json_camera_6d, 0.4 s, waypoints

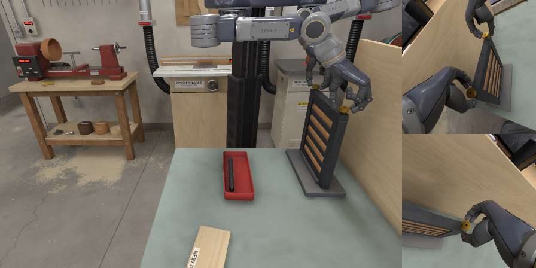R 408 -79 681, 3 88 47, 94 13 -30, 33, tips 15 23 124, 24 70 125, 6 71 126, -10 41 65, -22 40 58. L 423 -181 877, 2 88 47, -59 -37 72, 32, tips 14 -23 124, 23 -70 126, 6 -70 125, -10 -40 65, -21 -39 57. Base. Camera 578, -3 -88 -47
{"right": {"position": [0.408, -0.079, 0.681], "rotation": [0.327, -0.450, 0.831, 0.945, 0.131, -0.301], "gripper": 0.033, "thumb": [0.015, 0.023, 0.124], "index": [0.024, 0.070, 0.125], "middle": [0.006, 0.071, 0.126], "ring": [-0.010, 0.041, 0.065], "little": [-0.022, 0.040, 0.058]}, "left": {"position": [0.423, -0.181, 0.877], "rotation": [-0.807, 0.293, -0.512, -0.590, -0.366, 0.720], "gripper": 0.032, "thumb": [0.014, -0.023, 0.124], "index": [0.023, -0.070, 0.126], "middle": [0.006, -0.070, 0.125], "ring": [-0.010, -0.040, 0.065], "little": [-0.021, -0.039, 0.057]}, "base": [0.000, 0.000, 0.000]}

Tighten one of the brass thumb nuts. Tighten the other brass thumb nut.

{"right": {"position": [0.408, -0.078, 0.682], "rotation": [-0.388, -0.420, 0.820, 0.922, -0.201, 0.332], "gripper": 0.032, "thumb": [0.015, 0.023, 0.124], "index": [0.024, 0.070, 0.125], "middle": [0.006, 0.071, 0.126], "ring": [-0.010, 0.040, 0.066], "little": [-0.021, 0.040, 0.059]}, "left": {"position": [0.424, -0.181, 0.878], "rotation": [-0.214, 0.464, -0.859, -0.976, -0.079, 0.201], "gripper": 0.033, "thumb": [0.015, -0.023, 0.124], "index": [0.023, -0.070, 0.125], "middle": [0.006, -0.070, 0.125], "ring": [-0.009, -0.040, 0.066], "little": [-0.022, -0.039, 0.059]}, "base": [0.000, 0.000, 0.000]}
